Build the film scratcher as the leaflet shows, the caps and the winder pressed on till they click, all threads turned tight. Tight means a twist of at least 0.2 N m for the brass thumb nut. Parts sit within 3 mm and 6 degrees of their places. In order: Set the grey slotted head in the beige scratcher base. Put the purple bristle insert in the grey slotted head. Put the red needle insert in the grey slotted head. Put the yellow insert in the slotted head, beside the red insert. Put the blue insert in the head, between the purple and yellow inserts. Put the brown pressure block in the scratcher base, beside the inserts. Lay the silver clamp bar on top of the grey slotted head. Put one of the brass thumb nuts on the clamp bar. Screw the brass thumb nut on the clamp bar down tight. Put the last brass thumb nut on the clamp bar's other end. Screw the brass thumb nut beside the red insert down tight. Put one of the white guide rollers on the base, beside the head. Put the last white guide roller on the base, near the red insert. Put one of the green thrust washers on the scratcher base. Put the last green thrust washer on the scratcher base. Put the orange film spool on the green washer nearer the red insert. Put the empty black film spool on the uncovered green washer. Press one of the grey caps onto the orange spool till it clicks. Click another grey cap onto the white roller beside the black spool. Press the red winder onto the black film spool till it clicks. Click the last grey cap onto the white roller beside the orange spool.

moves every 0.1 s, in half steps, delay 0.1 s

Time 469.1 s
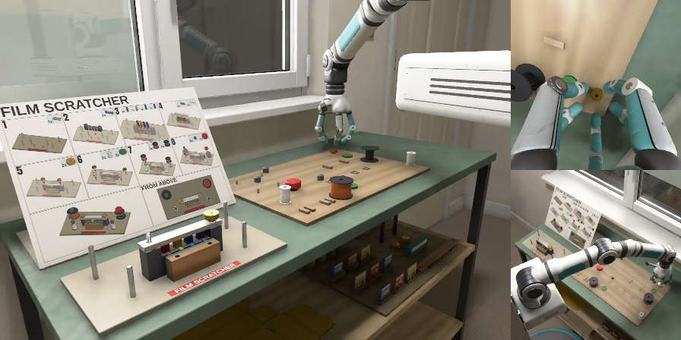C517 R562574564500600499492501600048t500468646i530490647m519526647r481526647l470490646e585464475

R501510501
hold
hold
hold
hold
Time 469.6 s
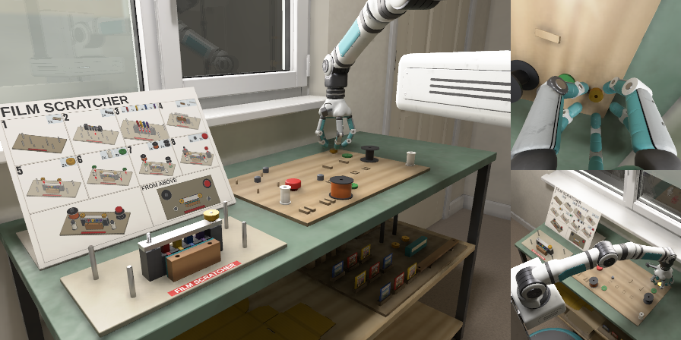C517 R562576564501600500492500600048t500468646i530490647m519526647r481526647l470490646e586469476

hold
R500498497
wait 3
R503504497t500503500i496501500m497497500r503497500l503501500
R501510496t500505500i495502500m496496500r504495500l504502500
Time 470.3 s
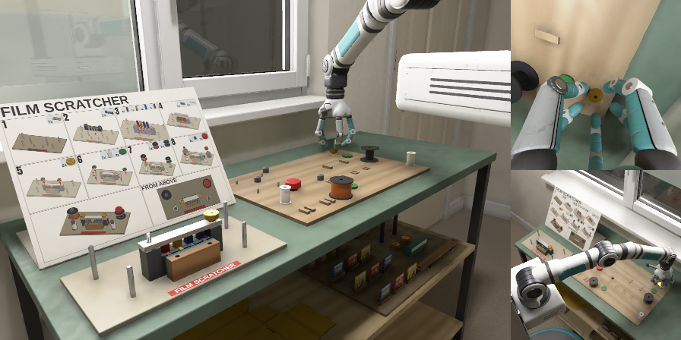C517 R562576564501600500492500600048t500468646i530490647m519526647r481526647l470490646e585469476

R501516496m496496500
R501518499t500505500i495502499m497495499r503495499l504502500
R501516499t500505500i495501500m497495500r503495500l504501500
R501508499t500505500i495501500m497495500r503495500l504501500
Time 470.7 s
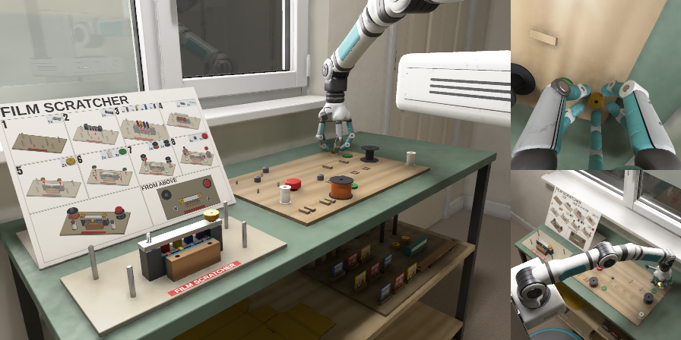C517 R562580564501600499492501600037t500473646i525492647m515521647r485521647l474492646e585471476

R501502499t500505500i496501500m497496500r503496500l504501500
Rt500505500i495502500m497495500r504495500l504501500
Rt500505500i495502500m497495500r504495500l504501500
Rt500501500i495502500m499499499r501499499l505501500
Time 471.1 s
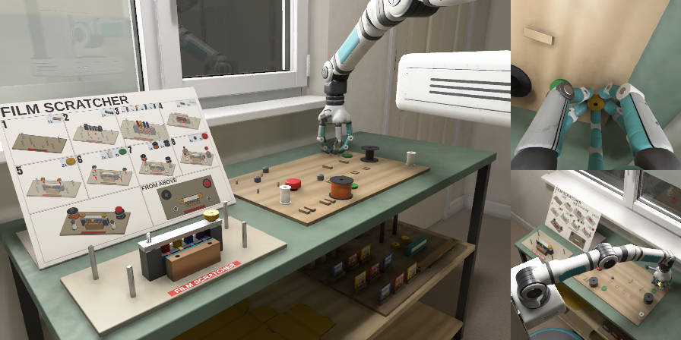C517 R562581564501600500492500600025t500479647i520493647m512516647r488516647l478493647e585473476

Rt500499500i500500499l505502500
Rt500504498i496502497m496495497r504495497l503501498
Rt500508496i490503495m493490495r508490495l507503495
Rt500510496i487504494m492488494r509488494l510503494
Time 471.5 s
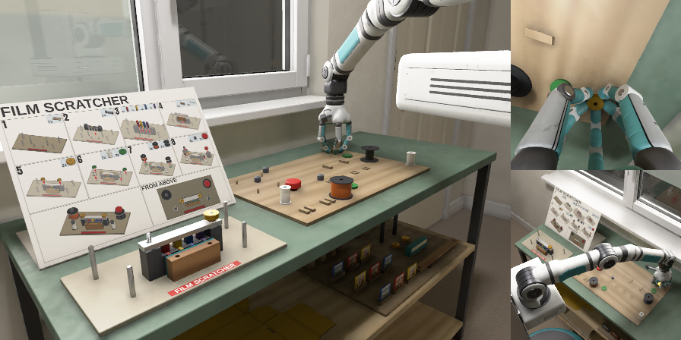C517 R562581564501600500492500600024t500479647i519494647m512516647r488516647l481494647e585473476

hold
hold
R501496499i489505494m493490494
R501492499
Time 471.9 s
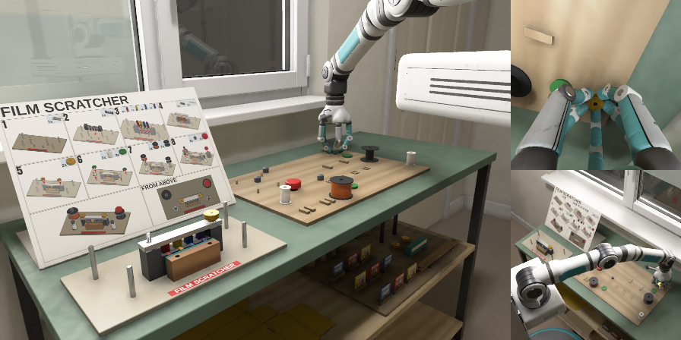C517 R562581564501600500492500600021t500480647i518493647m511514647r489514647l481494646e585473476

R501484499
R503478497
R503476497
R501476499
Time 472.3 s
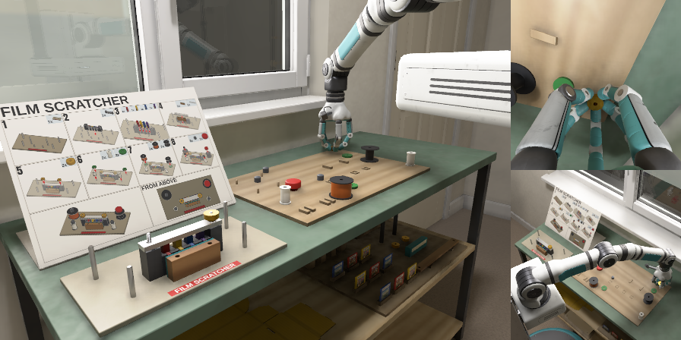C517 R562578564500600500492500600021t500481647i518494647m511515647r489514647l481494646e585470476

R501484499
hold
hold
hold
R497484489500494500500
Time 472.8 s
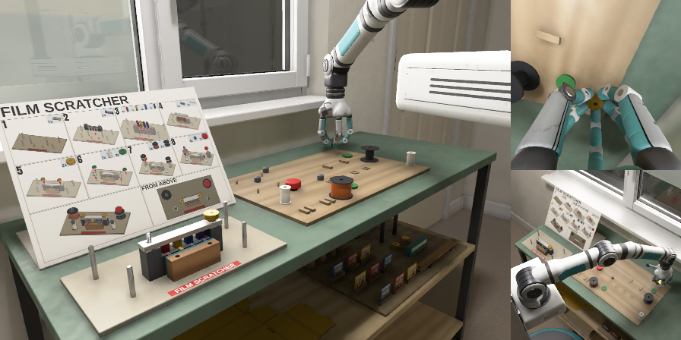C517 R562576564501600500492500600021t500481647i518494647m511515647r489514647l481494646e585468476

R490466478500486500500
R478438462501472501500t500510495i488505494m494489494r508489493l511502495
R465420440499458501500
R451414416500444500500i487506493m493488493r509488492l511502494
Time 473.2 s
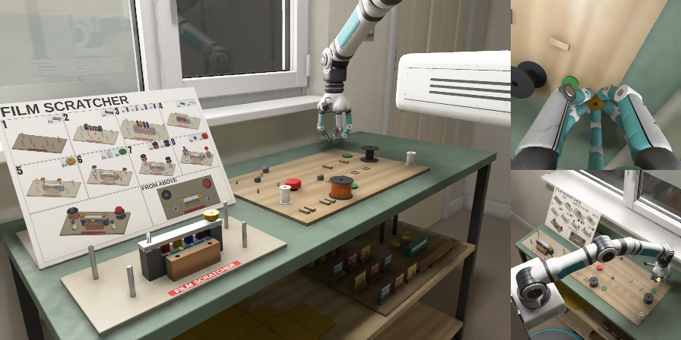C517 R560569560500600500480500598021t500481647i518494647m511515647r489514647l481494646e584457473

R443426398500432500500t500511494i486506492m492487492r510487491l513503493
R439450389499424499500t500513493i484507491m491486491r511486490l514504492
R436474386497420500500
R434492385497420500500t500512494
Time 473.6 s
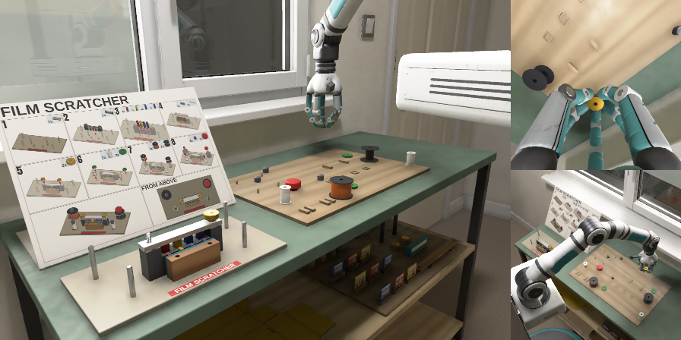C517 R548554539500600501437499577021t500481647i518494647m511514647r489514647l482494646e579433461

R436496386497422500500m491485491
R436498386499422499500
R436498386500420500500
R436498386499420501500
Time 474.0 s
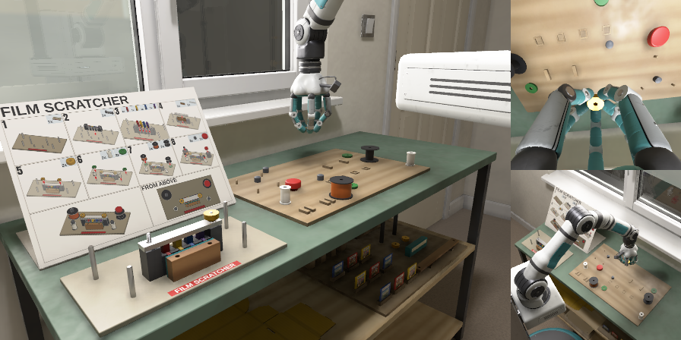C517 R533553515501600500404501528020t500481647i518494647m511514647r490514647l482494646e572422450

R437498387497422500500
R437498387497422500500
R436498386499420501500
R436498386499420501500
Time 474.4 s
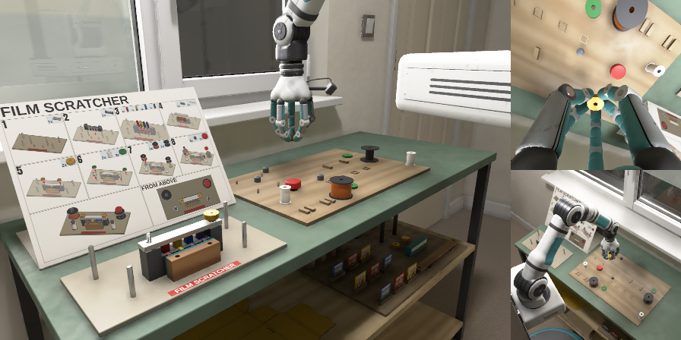C517 R518553490501600500405501469020t500481647i518494647m511514647r490514647l482494646e565416438

R436496386499422501500
R437498387499422501500
R437498387500422500500
R436498386500422500500m492485491r510486491l513502493
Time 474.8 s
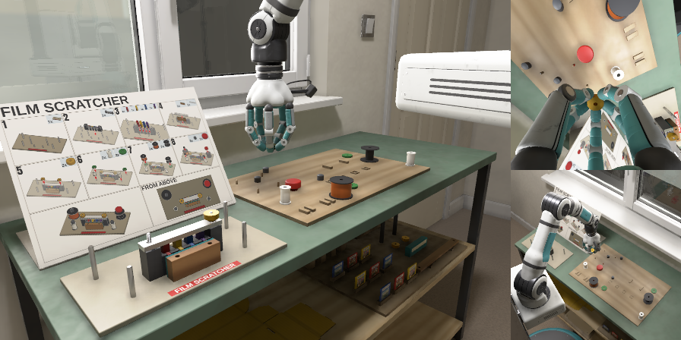C517 R504553465500600500440500420020t500481647i518494647m511514647r490514647l482494646e558413426

R436496386499422501500
R437496387497420500500
R437498387497420500500
R436498386499422501500
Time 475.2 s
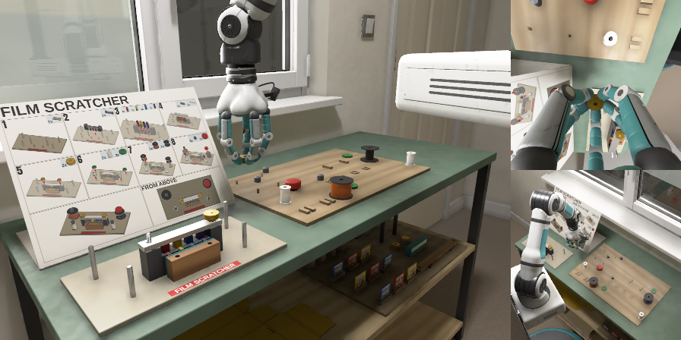C517 R489553440501600501495501400020t500481647i518494647m511514647r489514647l482494646e551414414

R434498388499422501500
R437498387499422501500
R437498387499422501500
R437498387499422501500
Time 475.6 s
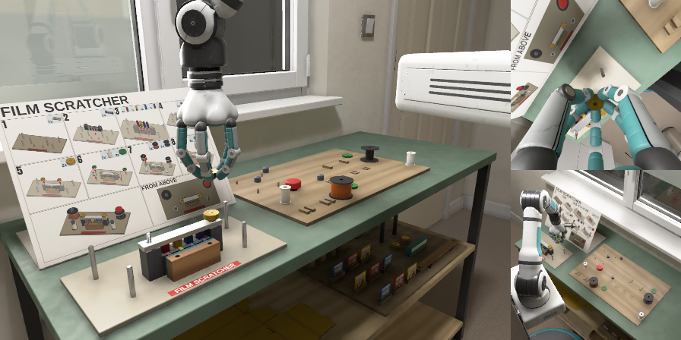C517 R474553416501600501553500415020t500481647i518494647m511514647r489514647l482494646e544417402

R437498390499424501500
R445502403499432501500
R454510419500442500500
R468524442500458500500
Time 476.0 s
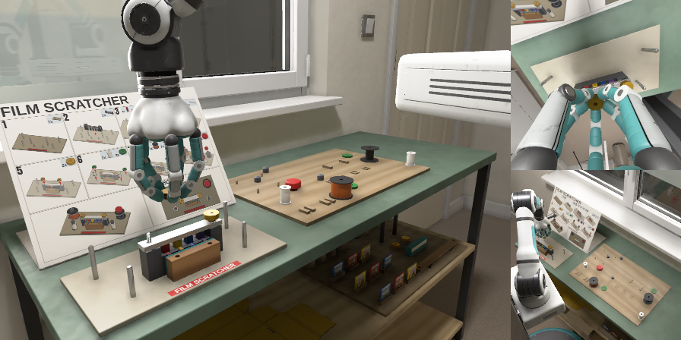C517 R461554392500600501590500456020t500481647i518494647m511514647r489514647l482494646e538423391

R479534463499474501500
R492532482499488501500
R498520493499496501500
R503510500
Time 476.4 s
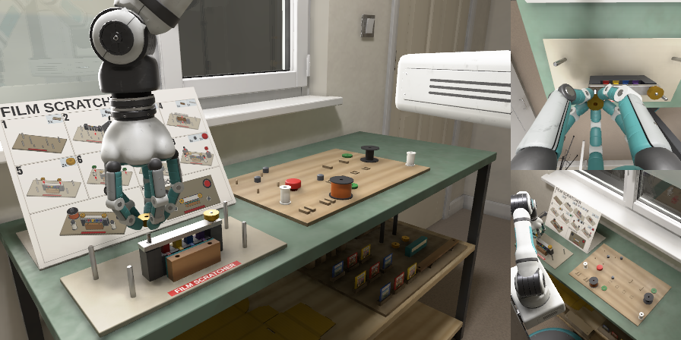C517 R455560383500600501597500478020t500481647i518494647m511514647r489514647l482494646e533430387

Rt500513493l513504493
R503498500
hold
hold
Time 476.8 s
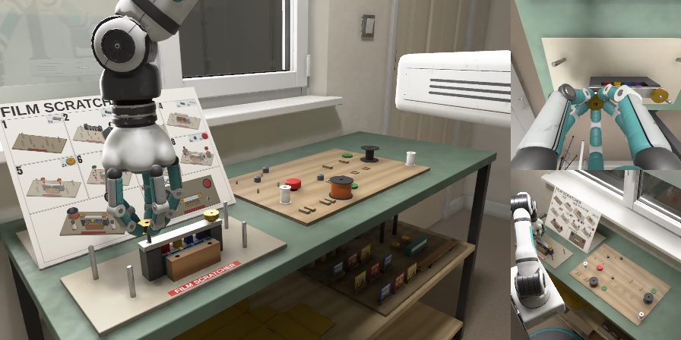C517 R455562383500600500598500478020t500481647i518494647m511514647r489514647l482494646e532431387

R503500500
R503502500
R503504500
R500506500
R500506500
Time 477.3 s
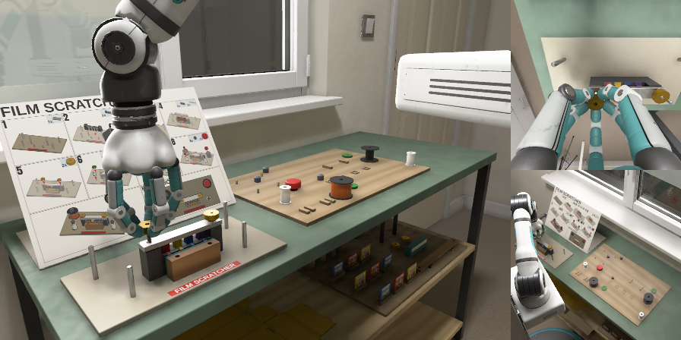C517 R455563383500600500598500478020t500481647i518494647m511514647r489514647l482494646e532432387

R503506500
R503506500
hold
hold
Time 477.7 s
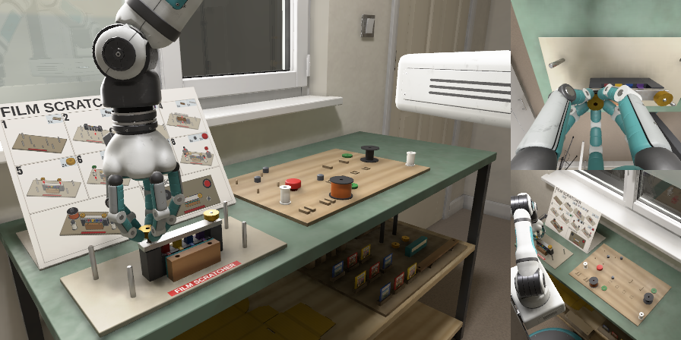C517 R455564383500600500598500478020t500481647i518494647m511514647r490514647l482494646e531433387

Ri484507490m492485491l513502494
hold
hold
hold
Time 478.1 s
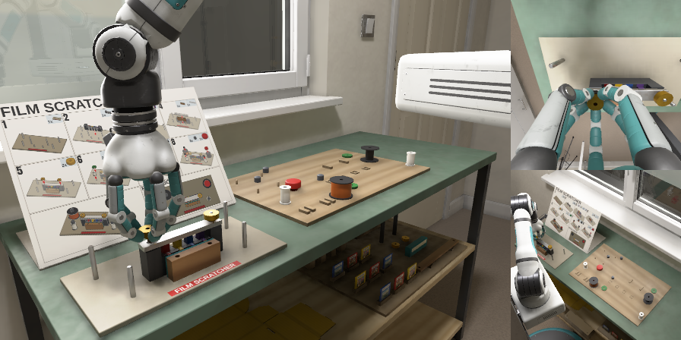C517 R455564383500600500598500478021t500481647i517494647m511514647r489514647l482494646e531433387

hold
R503500500t500515492i481508489m490482489r513483488l517504491
R503504500t500516491i481508488m490482488l517505490
R503506500r513482487
R501506501500506500500
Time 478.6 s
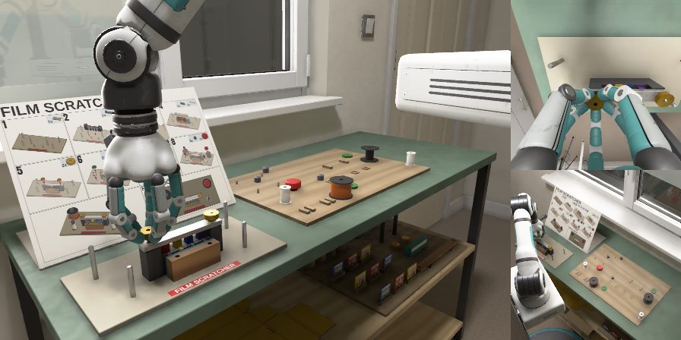C517 R455565383500600500598500478020t500481647i517494647m511514647r489514647l482494646e531433387

R501502501500542500500m490481488l517504490
R503500500500582500500
R501500501500600500500
R501500501500602500500
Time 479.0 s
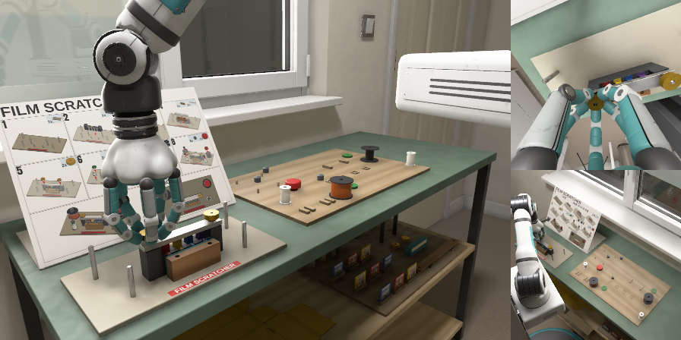C517 R455566383500600500581500441020t500481646i517494647m511514647r490514647l482495646e531434387

R501500501501604501500
R501500501501604501500
R501500501500602500500i481509488l517502491
R501500501500602500500
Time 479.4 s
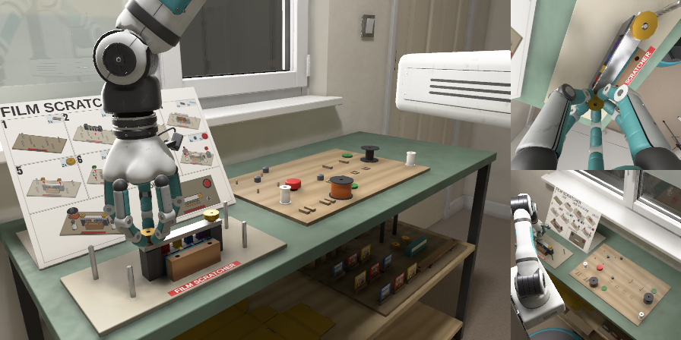C517 R455566383500600500516500401020t500481646i517494647m511514647r490515647l482495646e531434387

R501500501500604500500m489482489
R501498501500604500500
R503498500500602500500
R503500500501602501500m488482488r511481488l517504491
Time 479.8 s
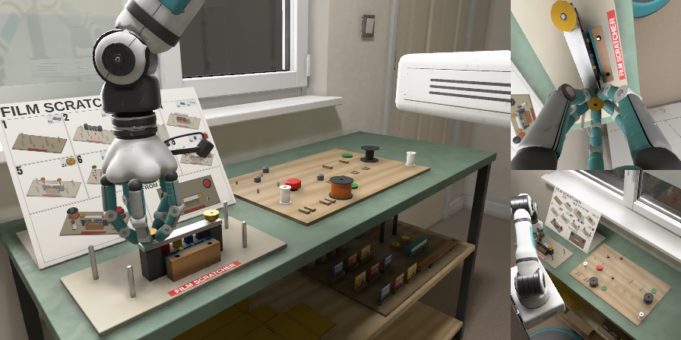C517 R455566383500600500443500418020t500481646i518494647m511514647r490515647l482494646e531434387

R503500500501604501500
R504498501500604500500
R503498503500602500500
R501500501500602500500
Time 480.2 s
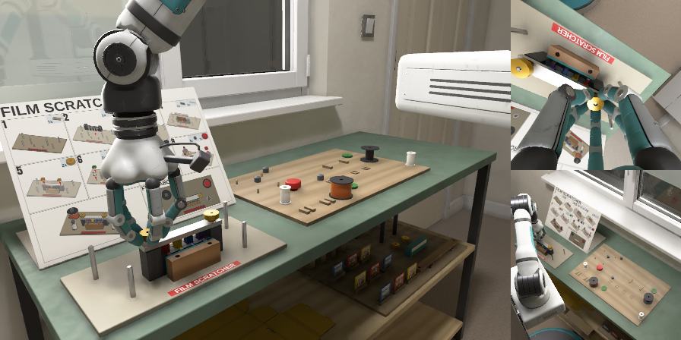C517 R455566383500600500402500482020t500481646i518495647m511515647r489514647l482494646e531434387

R503500500500604500500
R503498500500604500500
R503498500500602500500
R503498500500602500500m490481487r513482487l517504490
